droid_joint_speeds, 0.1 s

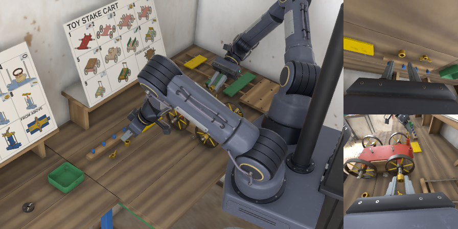R joints 60 49 16 91 23 64 -141, 400 -339 880, 17 82 -54, 98 -21 0, 19. L joints -5 63 14 99 -111 39 -69, 567 55 853, 54 3 -84, -5 100 0, 37. Torso joints 576. Base. Camera -79 1102 1967, 32 -70 -64, -89 -46 6

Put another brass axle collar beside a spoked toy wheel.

[0.00, 0.10, 0.00, -0.02, -0.01, -0.07, -0.04, 1.00, 0.00, 0.00, 0.00, 0.00, 0.00, 0.00, 0.00, 0.66, 0.000, 0.000, 0.000, 0.00]
